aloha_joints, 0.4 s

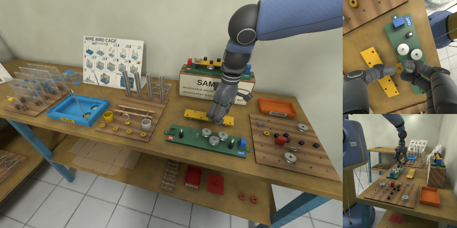R joints 123 19 -115 116 -65 22 27, 641 7 98, -1 0 -100, -93 38 1, 11, tips 0 -21 159, 15 13 161, -15 12 160. Torso joints 581. Camera 135 26 544, 69 27 -67, 36 -93 0
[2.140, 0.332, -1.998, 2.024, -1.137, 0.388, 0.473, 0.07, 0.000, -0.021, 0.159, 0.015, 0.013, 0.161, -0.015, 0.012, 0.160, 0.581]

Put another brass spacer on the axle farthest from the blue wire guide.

[2.134, 0.167, -1.972, 1.987, -1.071, 0.395, 0.113, 0.00, 0.000, -0.012, 0.154, 0.015, 0.006, 0.157, -0.015, 0.006, 0.156, 0.580]
